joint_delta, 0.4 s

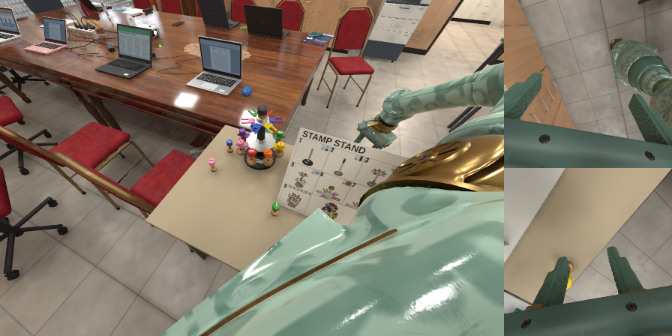R joints 26 99 -70 76 138 -53 76, 242 -675 900, 8 7 -99, 98 -16 7, 48. L joints 121 2 56 113 1 135 1, 169 502 1313, 0 0 -100, 0 -100 0, 110. Torso joints 393. Base. Head -37 53. Camera 107 -44 1422, 49 -36 -79, -60 -80 0

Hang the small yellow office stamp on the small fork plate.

R487510430448526522329500 B500500500
